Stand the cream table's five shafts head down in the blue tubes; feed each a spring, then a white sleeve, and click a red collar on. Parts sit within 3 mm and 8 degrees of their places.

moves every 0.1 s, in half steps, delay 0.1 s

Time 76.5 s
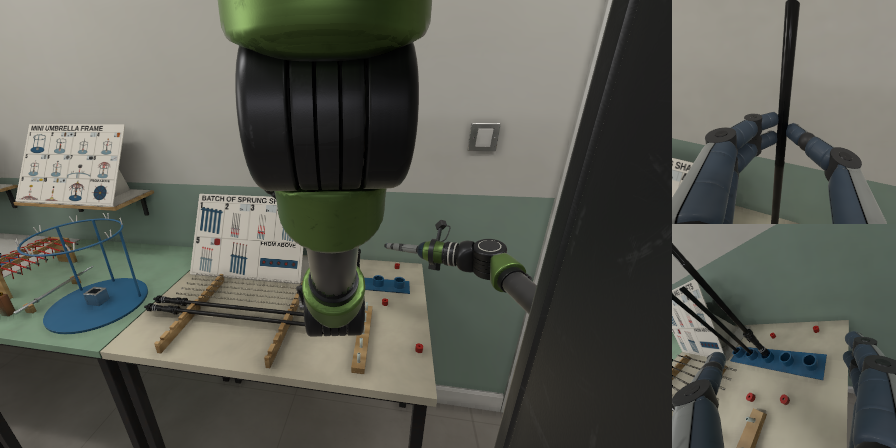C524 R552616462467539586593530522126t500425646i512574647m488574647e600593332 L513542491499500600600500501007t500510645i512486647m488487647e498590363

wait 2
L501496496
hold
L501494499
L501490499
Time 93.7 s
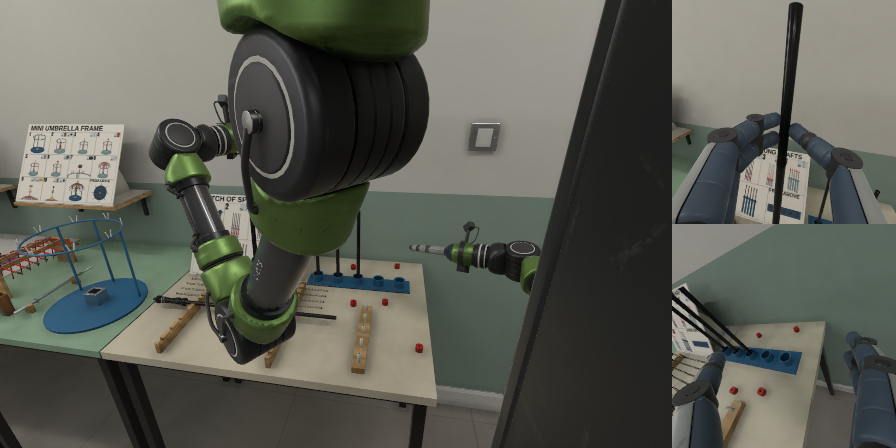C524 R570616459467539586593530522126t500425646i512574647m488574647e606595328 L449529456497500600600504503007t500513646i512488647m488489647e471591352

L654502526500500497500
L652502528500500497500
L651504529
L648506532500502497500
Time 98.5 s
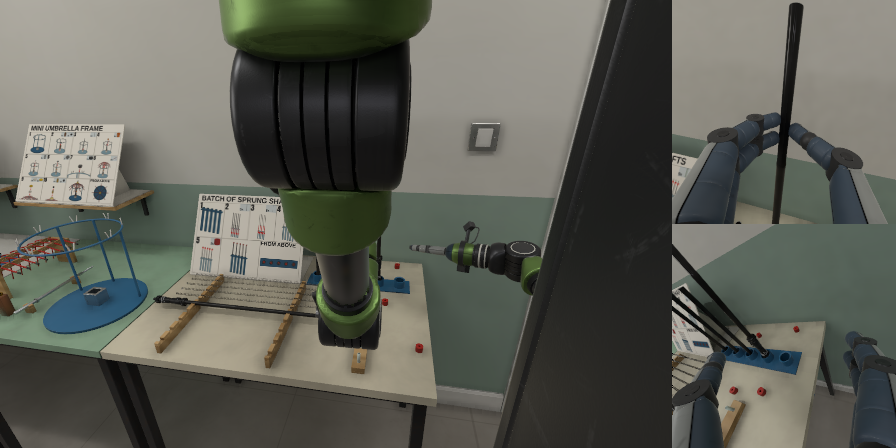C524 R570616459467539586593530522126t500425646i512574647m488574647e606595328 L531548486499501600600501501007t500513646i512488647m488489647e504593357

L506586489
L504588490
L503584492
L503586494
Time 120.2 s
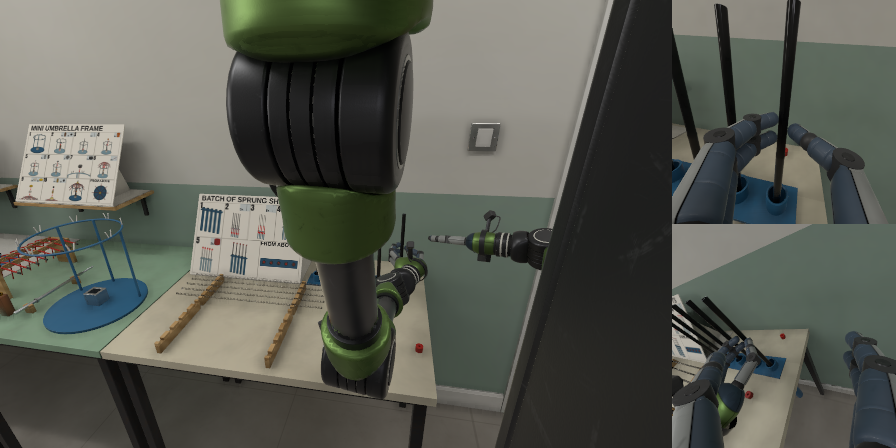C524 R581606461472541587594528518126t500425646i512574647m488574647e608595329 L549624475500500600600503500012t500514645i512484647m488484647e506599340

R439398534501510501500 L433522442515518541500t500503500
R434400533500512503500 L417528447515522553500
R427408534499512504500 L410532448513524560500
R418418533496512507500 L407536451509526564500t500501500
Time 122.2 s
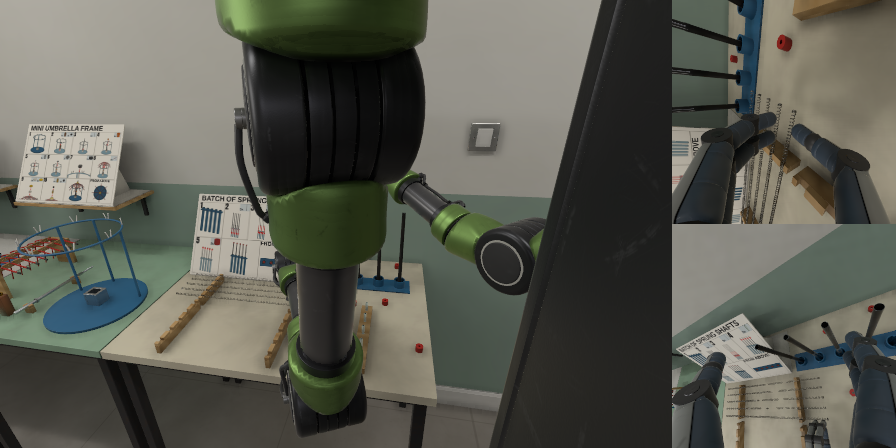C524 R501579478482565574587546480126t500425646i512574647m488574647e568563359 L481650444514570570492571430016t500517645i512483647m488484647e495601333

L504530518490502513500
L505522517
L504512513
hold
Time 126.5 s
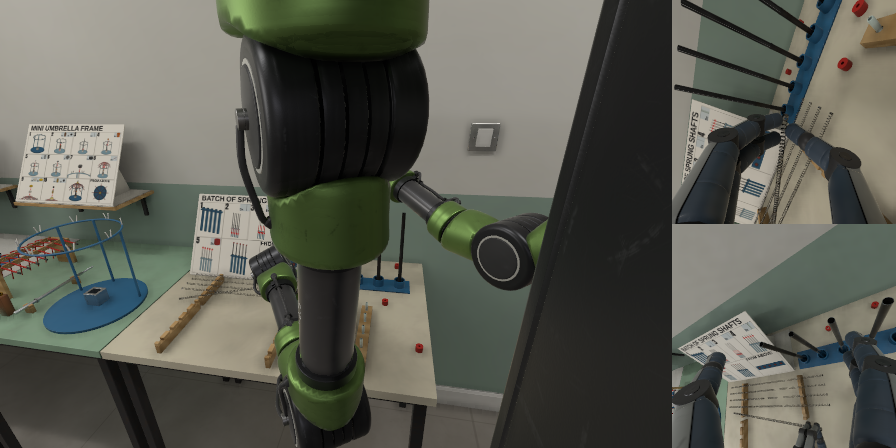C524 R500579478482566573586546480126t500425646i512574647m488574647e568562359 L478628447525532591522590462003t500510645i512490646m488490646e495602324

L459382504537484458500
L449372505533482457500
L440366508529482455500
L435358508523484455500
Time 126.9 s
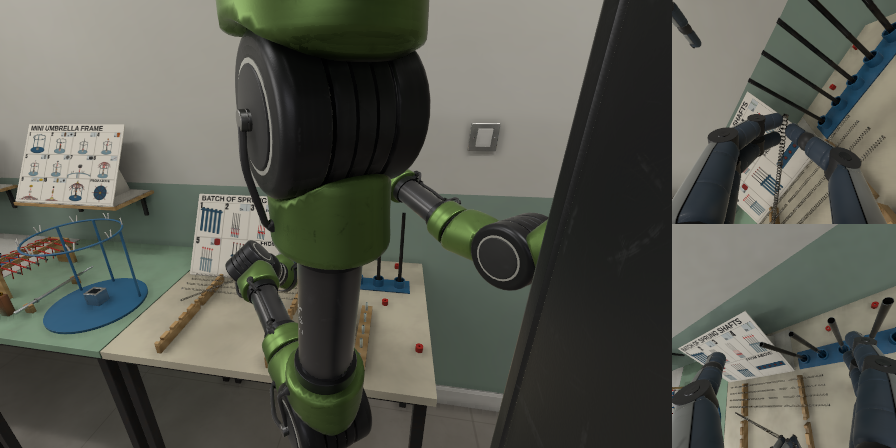C524 R500579478482566573586546480126t500425646i512574647m488574647e568562359 L470607449521509597546587482003t500510645i512490646m488490646e494602324

L433354506516486456500
L441348505509490461500
L452342502505494462500
L466338502501496463500
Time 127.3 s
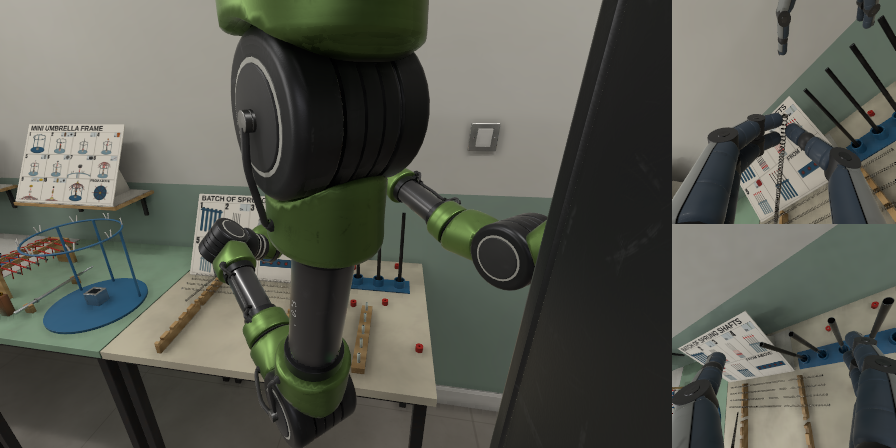C524 R500579478482566573586546480126t500425646i512574647m488574647e568562359 L459583450515498599566574491003t500510645i512490646m488490646e487601331

L475334502498498466500
L480334508498498466500
L481334515496498465500
L480336525496496462500
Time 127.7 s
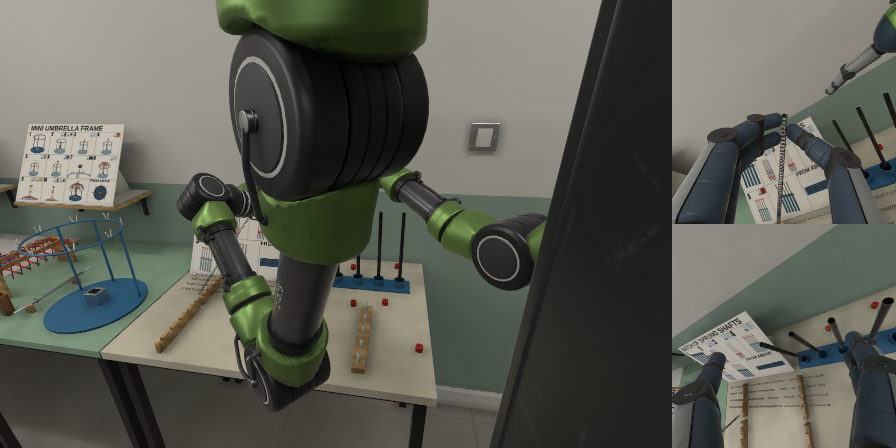C524 R500579478482566573586546480126t500425646i512574647m488574647e568562359 L455556452513497599580559491003t500510645i512490646m488490646e478596342

L480336534496496459500
L480338542496494456500
L481338546495494455500
L481338549495494455500
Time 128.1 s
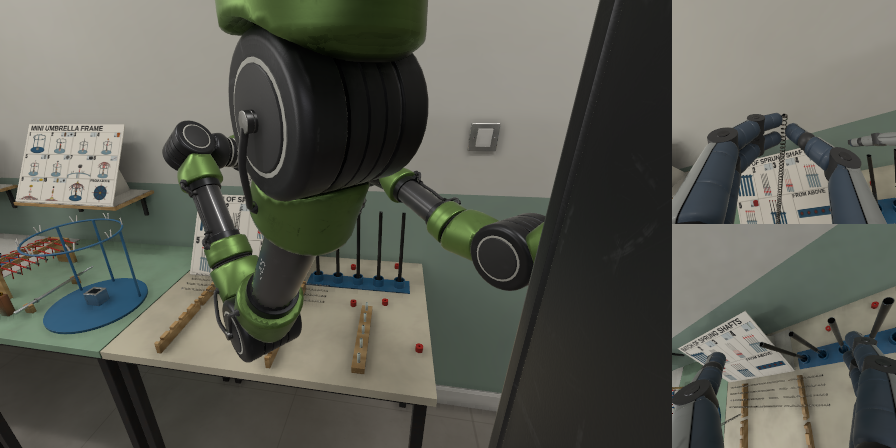C524 R500579478482566573586546480126t500425646i512574647m488574647e568562359 L451529459509498600592538493003t500510645i512490646m488490646e466586357

L481338549495494455500
L479342551495494455500
L481346555494494456500
L485356559492494457500
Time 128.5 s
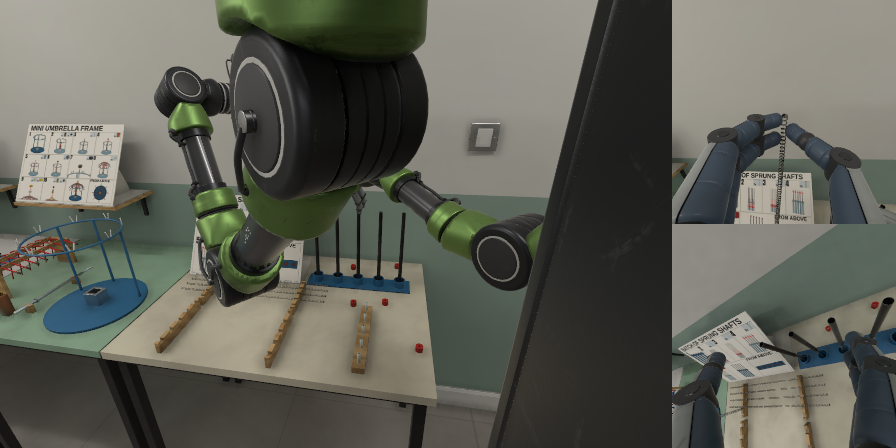C524 R500579478482566573586546480126t500425646i512574647m488574647e568563359 L447504468505500600599513495003t500510645i512490646m488490646e457571372

L491370568492494460500
L497392581491494462500
L504414593489494466500
L511442606486496472500
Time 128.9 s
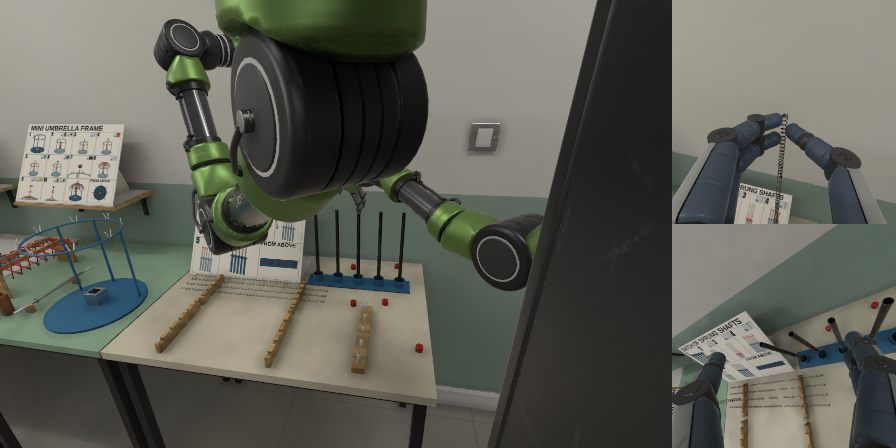C524 R500579478482566573586546480126t500425646i512574647m488574647e568563359 L446485481503505600599490498003t500510645i512490646m488490646e454554385

L517466615483496477500
L520486615485496481500
L523500609486496486500
L521508591487498490500
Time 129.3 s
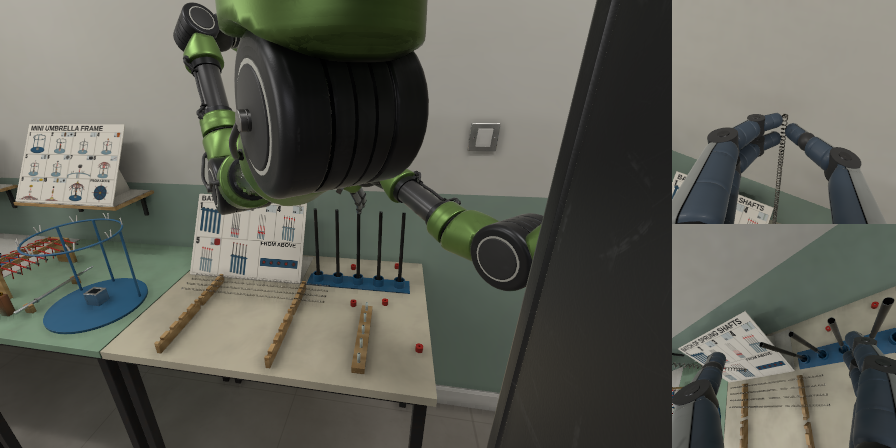C524 R500579478482566573586546480126t500425646i512574647m488574647e568563359 L449481501503514599598478501003t500510645i512490646m488490646e457541394

L519510571489498494500
L512508547493498496500
L510504527
L505502511499500499500
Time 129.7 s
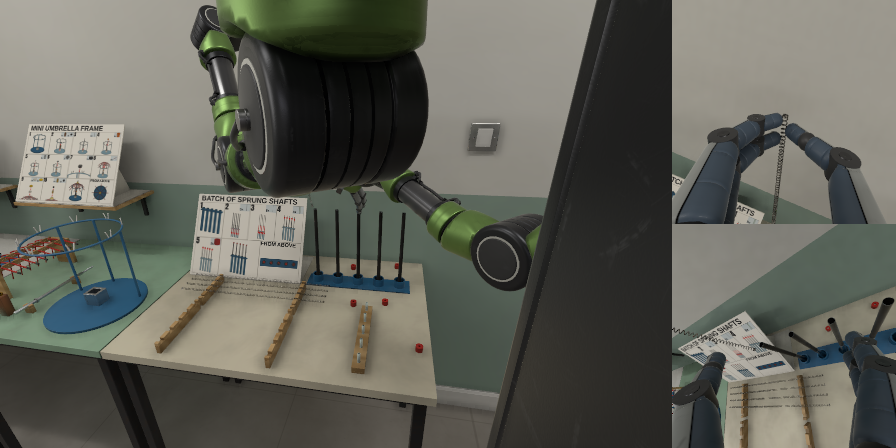C524 R500579478482566573586546480126t500425646i512574647m488574647e568563359 L451483511502519598597475503003t500510645i512490646m488490646e460535397

hold
hold
hold
hold
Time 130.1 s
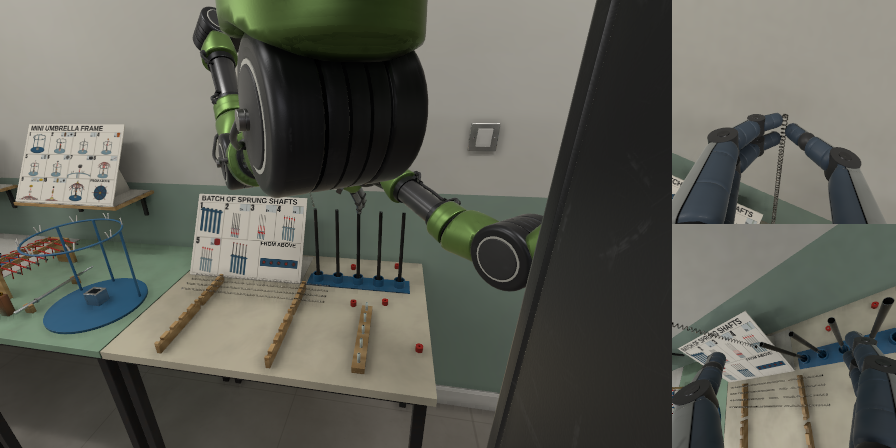C524 R500579478482566573586546480126t500425646i512574647m488574647e568563359 L451483512503519598597475502003t500510645i512490646m488490646e460534398

hold
hold
hold
hold
L503496494
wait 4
L506498497
L509500497
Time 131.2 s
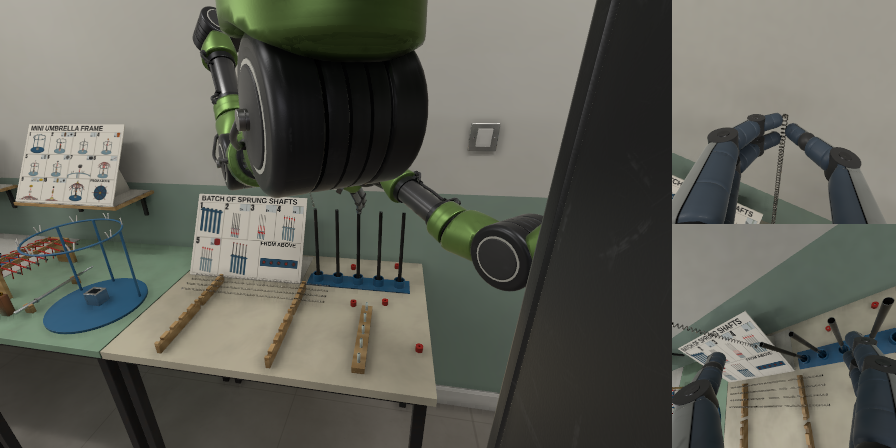C524 R500579478482566573586546480126t500425646i512574647m488574647e568563359 L451483511503519598597475502003t500510645i512490646m488490646e460534398

L513502499
L513502499
L508502500
L506504500
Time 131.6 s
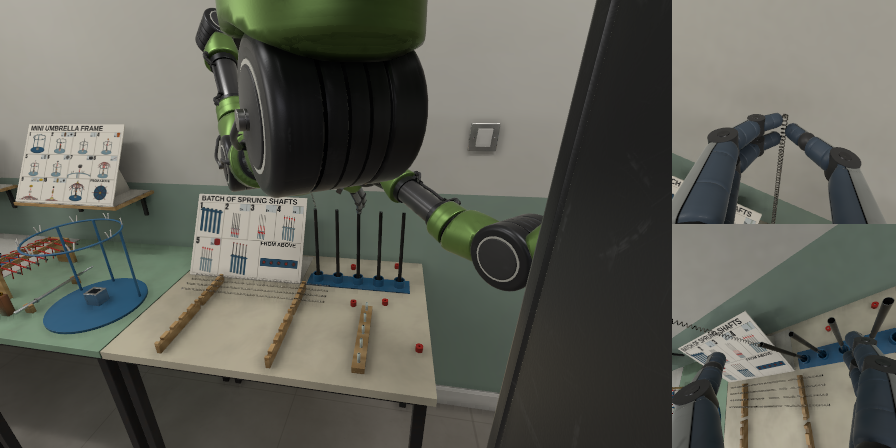C524 R500579478482566573586546480126t500425646i512574647m488574647e568563359 L453484512503519598597475502003t500510645i512490646m488490646e461535398

L501504501
L500504500
L497504500
L497504500
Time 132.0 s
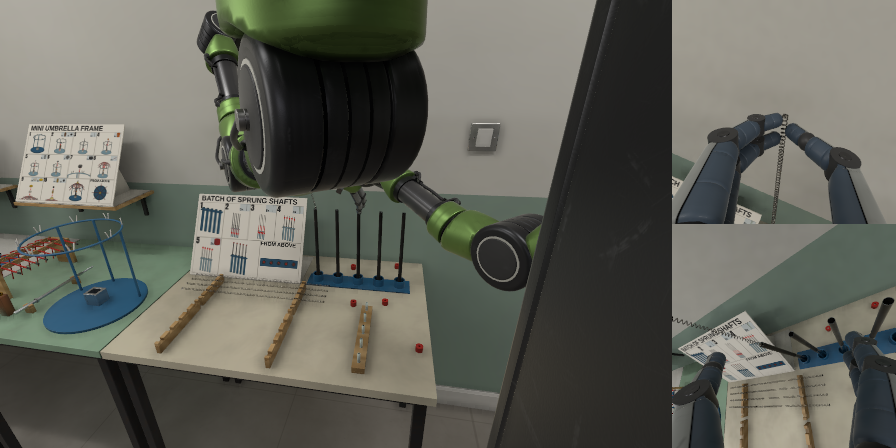C524 R500579478482566573586546480126t500425646i512574647m488574647e568563359 L452485513503519598597475502003t500510645i512490646m488490646e461535398

L497506500
L499504499
L500504497
L501504496
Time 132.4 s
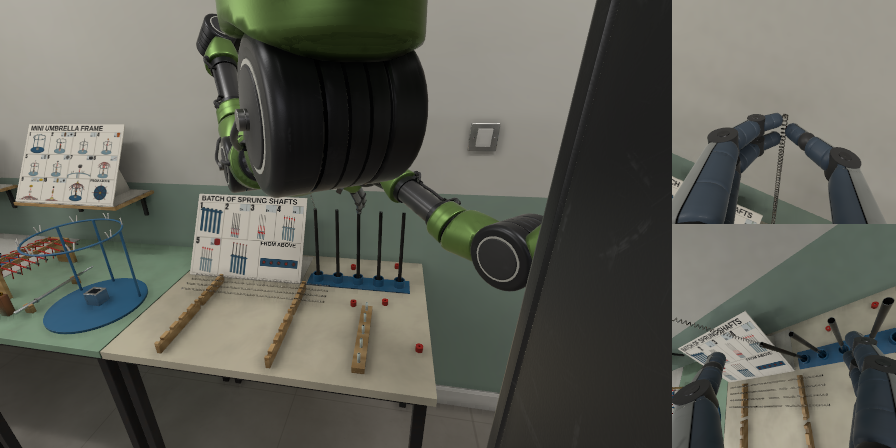C524 R500579478482566573586546480126t500425646i512574647m488574647e568563359 L452486513503519598597475502003t500510645i512490646m488490646e461536398

hold
hold
hold
R513496496 L513494490500500503500
R524496493501500501500 L526492481503500506500
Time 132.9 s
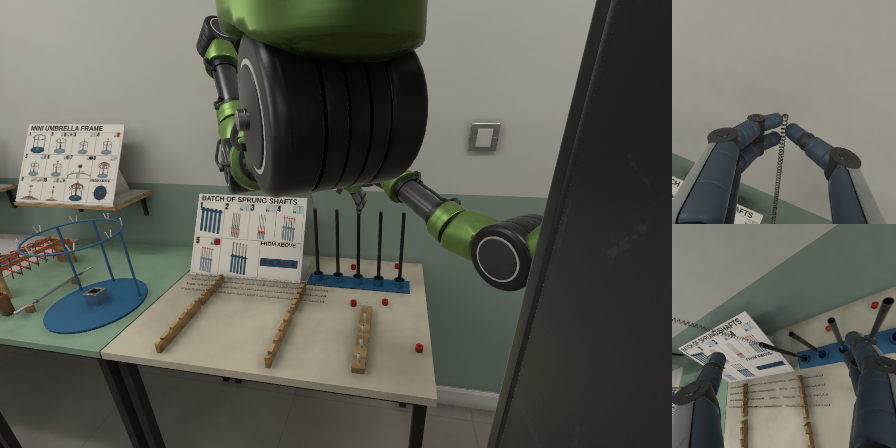C524 R500579478482566573586546480126t500425646i512574647m488574647e568563359 L452487513503519598597475502003t500510645i512490646m488490646e461536397

R545496489 L550486465508500511500
R562496487 L573484452511500517500
R572494485 L593482440515500521500
R574494484 L603488434515500524500
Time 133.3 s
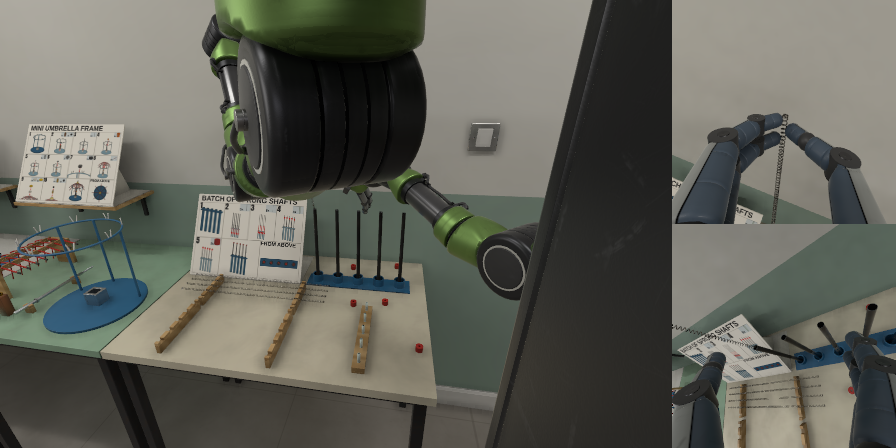C524 R507578477482565574586547480126t500425646i512574647m488574647e573568356 L460485508501515599598481501003t500510645i512490646m488490646e466543397

R564494485 L600500434515500524500
R547494488 L591516436514500523500
R528496492 L574542447512500519500
L556568460510500513500
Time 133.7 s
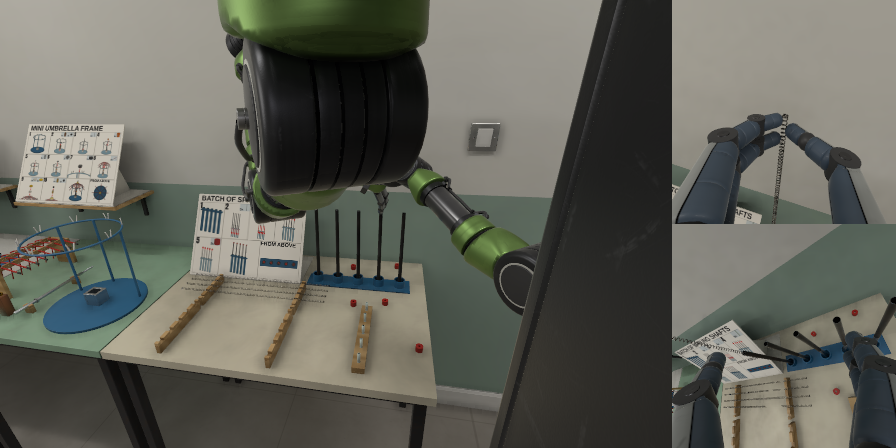C524 R517578475482565574586547480126t500425646i512574647m488574647e578573354 L475486498500507600600494501003t500510645i512490646m488490646e474555394

L537598475506502509500
L523620483
L513634490
L507640493501500501500
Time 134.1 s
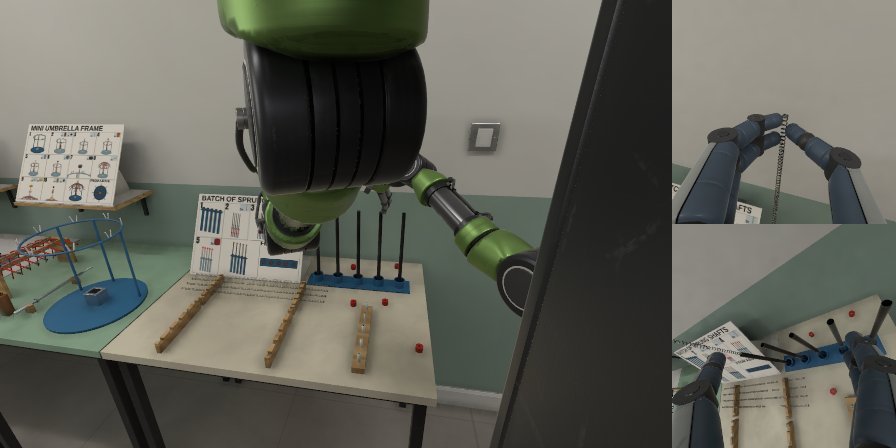C524 R518578475482565574586547480126t500425646i512574647m488574647e578573354 L481502494500504600600499500003t500510645i512490646m488490646e479569385

L504644496
L501646496
R501498496501500501500 L501646496
L501646496
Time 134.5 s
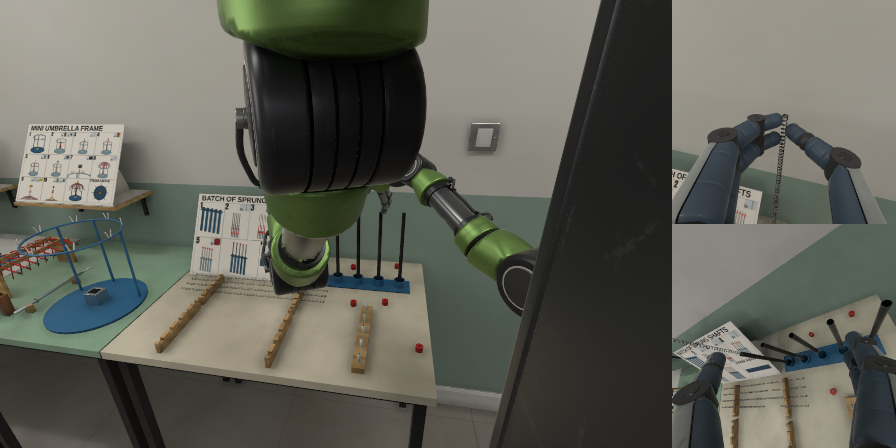C524 R518578475482565574586547480126t500425646i512574647m488574647e578573354 L481526493500503600600500500003t500510645i512490646m488490646e482581373

L501646496
L501646496
L501646496
L501644496
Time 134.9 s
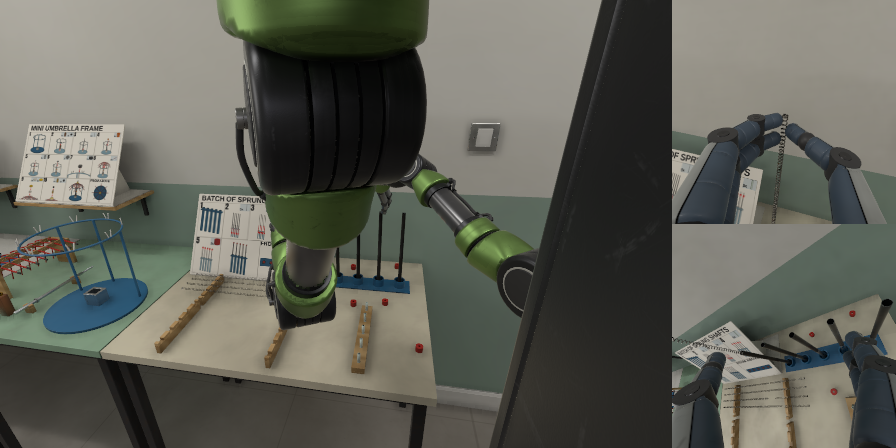C524 R518578475481565574586547480126t500425646i512574647m488574647e578573354 L481550493500503600600500500003t500510645i512490646m488490646e485589362

L501646496
L501644496
L503636497
L500622497
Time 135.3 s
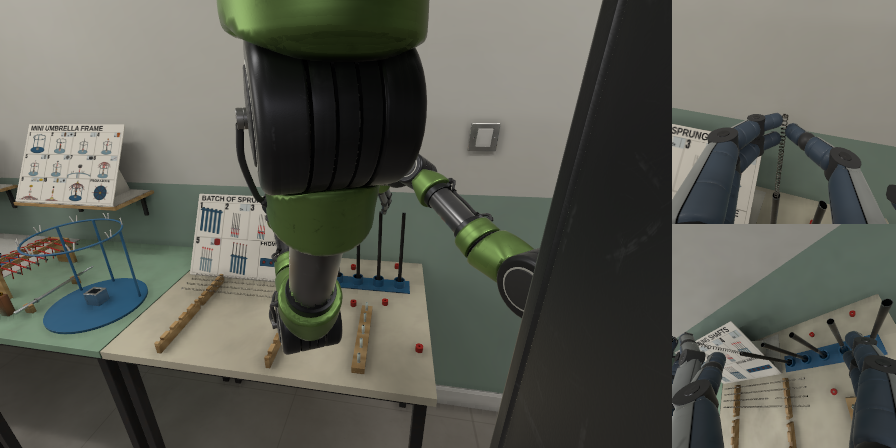C524 R518578475481565574586547480126t500425646i512574647m488574647e578573354 L481575493500503600600500500003t500510645i512490646m488490646e487593356

L501592496
L501564496
L501534496
hold
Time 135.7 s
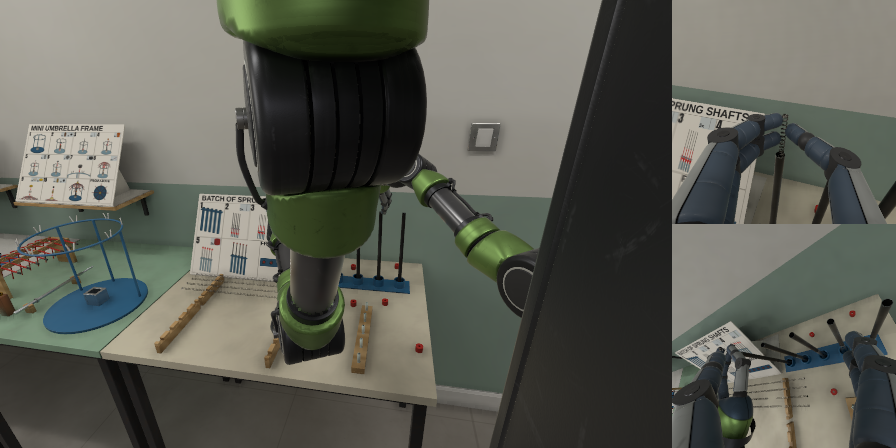C524 R518578475481565574586547480126t500425646i512574647m488574647e578573354 L481590493500503600600500500003t500510645i512490646m488490646e488594354

hold
L501498499
hold
hold
hold
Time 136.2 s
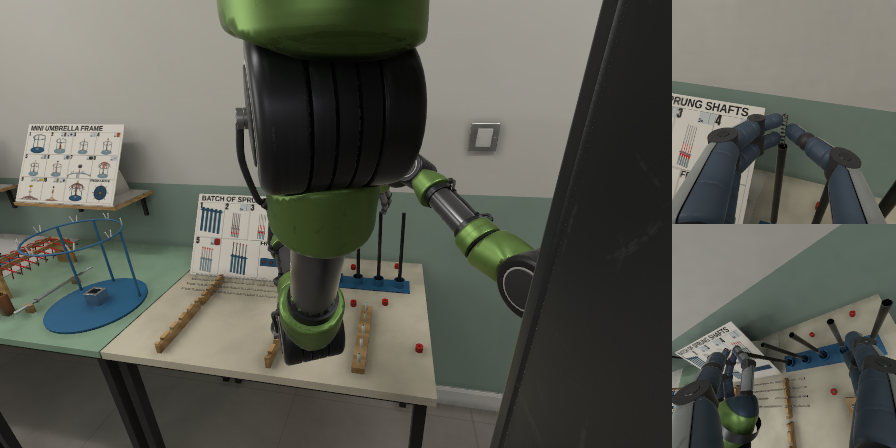C524 R518578475481565574586547480126t500425646i512574647m488574647e578573354 L481591493500503600600500500003t500510645i512490646m488490646e488594354

hold
L501496499
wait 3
L503496492t500497499i500503499m500503499
R501496499 L503496480t500499500i500501500m500501500
L503496463t500502500i500498500m500498500
R501496499499500499500 L502498451500500503500t500503500i500497500m500497500
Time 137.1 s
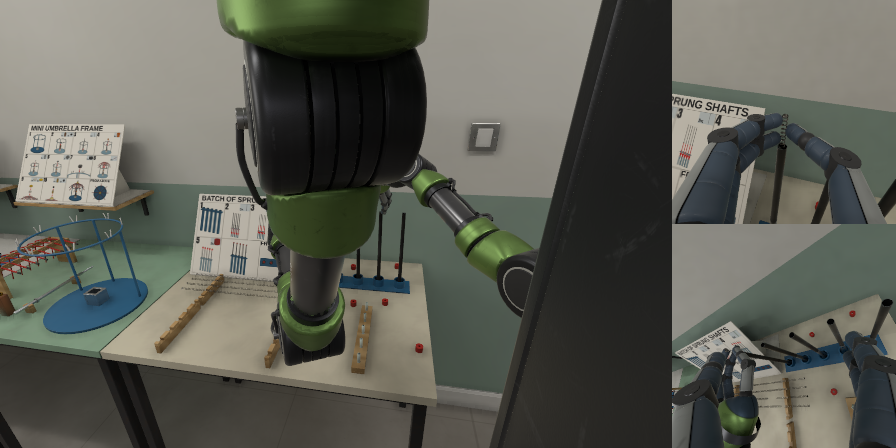C524 R518578475481565574586547480126t500425646i512574647m488574647e578573354 L481591492500503600600500500004t500511646i512490646m488489646e488595352

L504516441498502518500t500504500i500496500m500496500
L502536436495506538500t500505500
L501560438491510556500i500497500m500497500
L501576441488514568500
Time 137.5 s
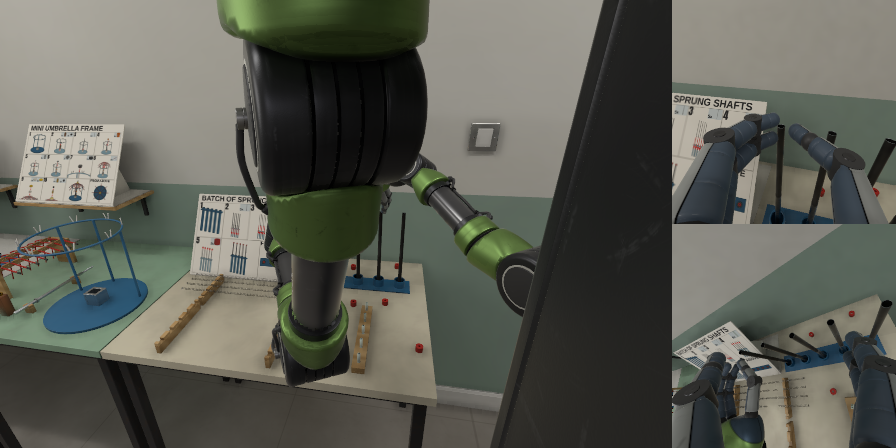C524 R518578475482565573586546480126t500425646i512574647m488574647e578573354 L482594483501505600599512498012t500515646i512486646m488486646e490598344

L499586442485518573500
L501590441482520576500i500499501
L501592441479524576500
L501594441476526576500
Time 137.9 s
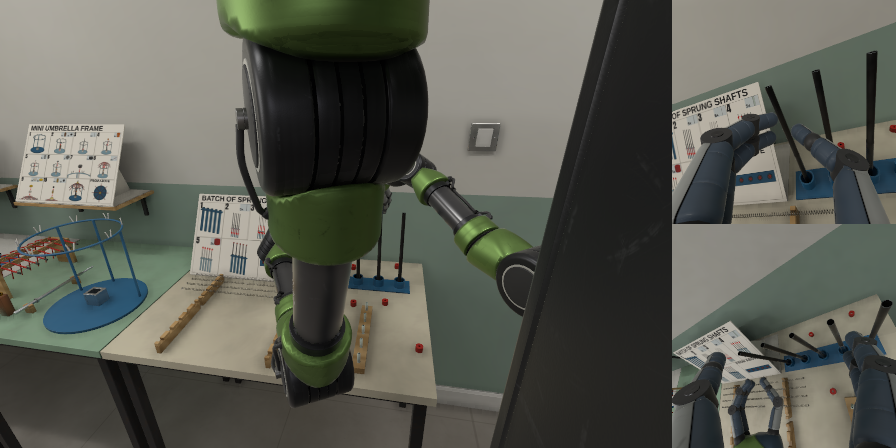C524 R518578475482565573586546480126t500425646i512574647m488574647e578573354 L482609473507515599585551487015t500517646i512484646m488485646e491599338

L501594441474528573500
L501596438469530572500
L501594435465532567500
L501592435461534566500
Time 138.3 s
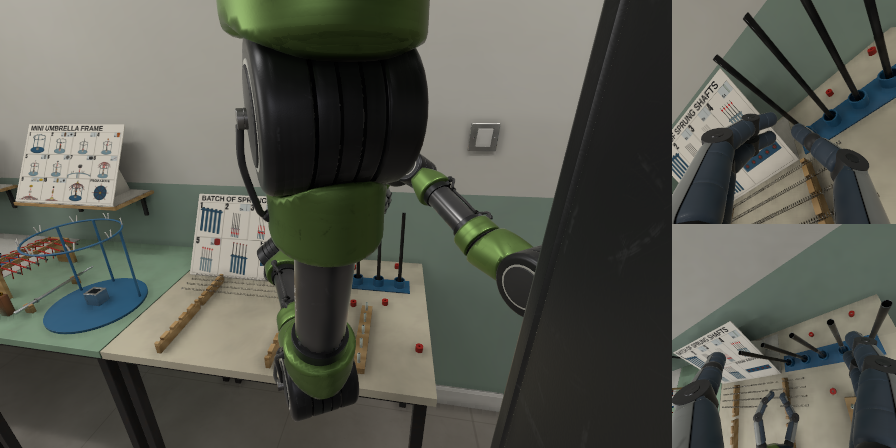C524 R518578475482565573586546480126t500425646i512574647m488574647e578573354 L482625464513533594554577465015t500517646i512484647m488484646e492600335

L499590436459536564500
L501586441458536560500
L504580452457538559500
L505570468457536553500
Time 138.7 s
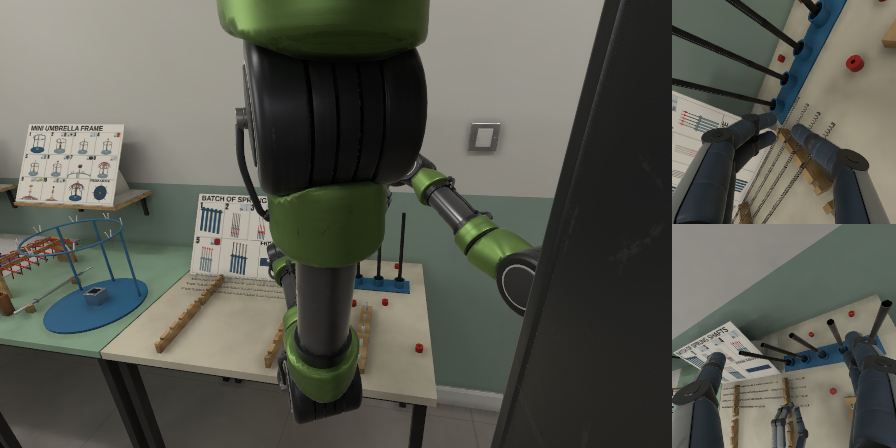C524 R518578475482565573586546480126t500425646i512574647m488574647e578573354 L482641453515558580515579441015t500517646i512484647m488484646e493600336

L504560490467528541500
L506550509477518525500
L505536517
L505524517
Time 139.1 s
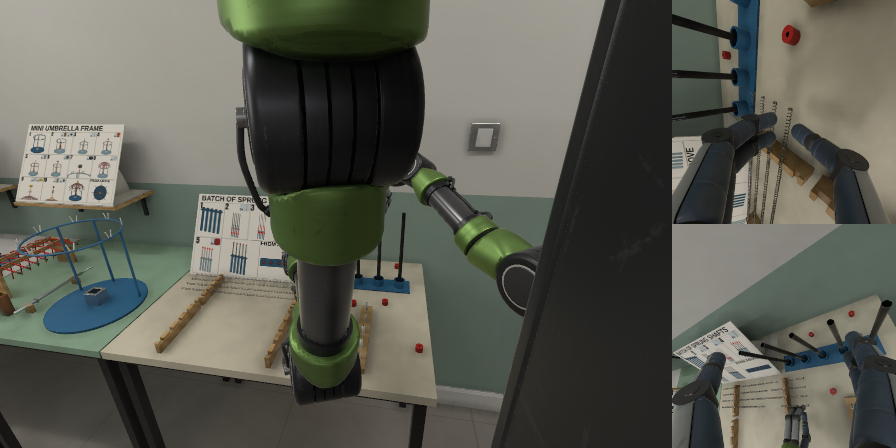C524 R518578475482565573586546480126t500425646i512574647m488574647e578573354 L482652452512574567489568427015t500517646i512484647m488484646e494598343

L503514509
hold
hold
hold
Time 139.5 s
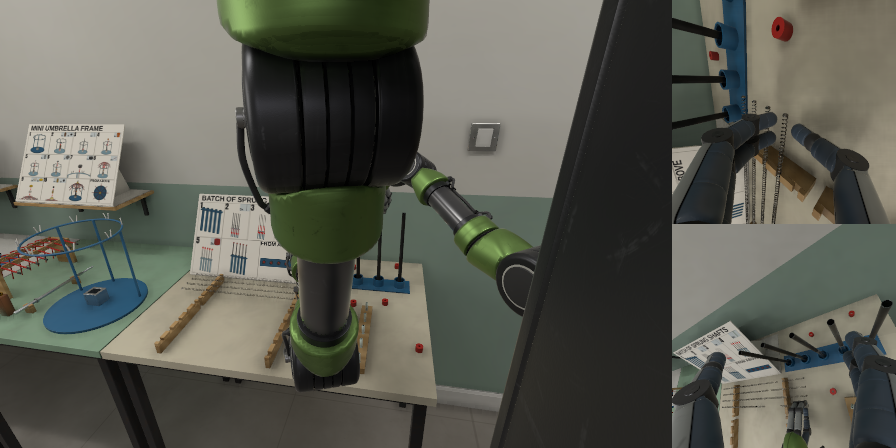C524 R518578475482565573586546480126t500425646i512574647m488574647e578573354 L483655453512575566488567426015t500517646i512484647m488484646e494598345

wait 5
L500498500501500501500
hold
hold
hold
Lt500497501i500503500m500502501
